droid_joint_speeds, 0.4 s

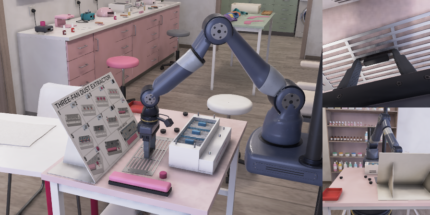R joints -22 53 79 0 48 17, 525 189 15, 0 -1 -100, -10 99 -1, 68. Torso joints 505. Base. Camera -3 1469 718, 33 -87 -35, -93 -36 2

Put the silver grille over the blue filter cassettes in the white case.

[0.00, 0.00, 0.00, 0.00, 0.00, 0.00, 0.64, 0.000, 0.000, 0.000, 0.000]
